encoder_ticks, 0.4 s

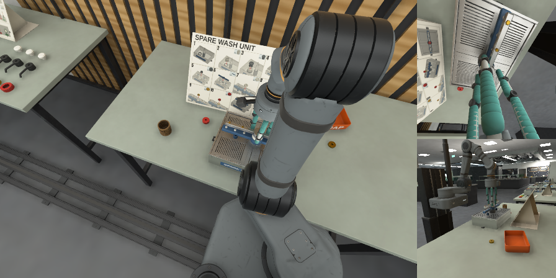R joints -49 42 7 132 -12 48 25, 412 154 973, 0 0 -100, -50 -86 0, 50. Torso joints 763. Base. Camera 2 192 1579, 46 17 -87, 35 -94 0
1488,2521,2131,3544,1909,2591,2335,50,763,0,0,2048

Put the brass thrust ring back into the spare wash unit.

1491,2516,2115,3536,1901,2619,2328,54,763,0,0,2048
